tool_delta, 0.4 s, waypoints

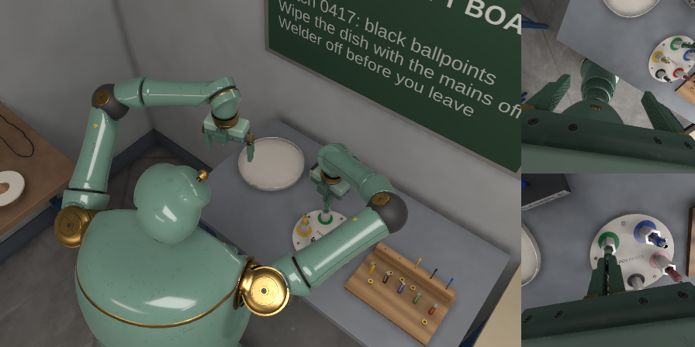R 176 1195 816, 1 100 2, 72 1 -70, 4. L -111 965 824, 0 100 0, 93 0 -36, 110. Base. Camera 2166, -2 79 61, 100 3 0

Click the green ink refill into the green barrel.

R499501500500500500516 L500500500 B500500500
